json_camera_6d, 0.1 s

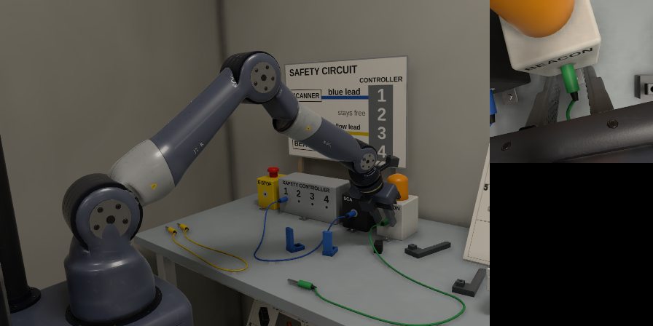R 360 145 1142, 45 73 52, 68 11 -73, 30. Base. Camera 462, -7 -98 -21
{"arm": {"position": [0.360, 0.145, 1.142], "rotation": [0.584, -0.680, 0.442, 0.675, 0.105, -0.730], "gripper": 0.030}, "base": [0.000, 0.000, 0.000]}

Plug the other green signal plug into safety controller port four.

{"arm": {"position": [0.361, 0.146, 1.143], "rotation": [0.584, -0.680, 0.442, 0.675, 0.105, -0.730], "gripper": 0.030}, "base": [0.000, 0.000, 0.000]}
